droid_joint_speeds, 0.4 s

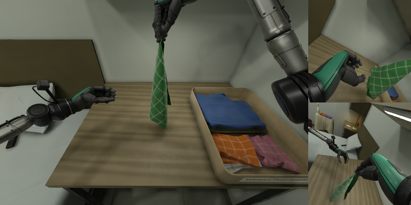R joints 95 19 -40 69 92 -92 -10, 553 -20 1197, -12 23 -96, 44 89 16, 0, tips 12 46 124, 22 49 125, 2 50 127, -12 47 122, -27 49 109. L joints 28 70 -31 112 128 -13 22, 543 172 988, 16 -96 -21, -99 -17 1, 31, tips 15 -24 124, 21 -70 125, 4 -70 125, -13 -70 122, -27 -72 109. Torso joints 225. Base. Head 0 32. Camera 154 0 1284, 76 0 -65, 0 -100 0

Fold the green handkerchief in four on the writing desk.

[0.07, -0.16, 0.04, -0.31, 0.17, -0.20, -0.48, 1.00, 0.000, 0.000, 0.000, 0.000, 0.000, 0.000, 0.000, 0.000, 0.000, 0.000, 0.000, 0.000, 0.000, 0.000, 0.000, 0.00, 0.00, 0.00, 0.00, 0.00, 0.00, 0.00, 0.68, 0.000, 0.000, 0.000, 0.000, 0.000, 0.000, 0.000, 0.000, 0.000, 0.000, 0.000, 0.000, 0.000, 0.000, 0.000, 0.000, 0.000, 0.000, 0.000, 0.00, 0.00]
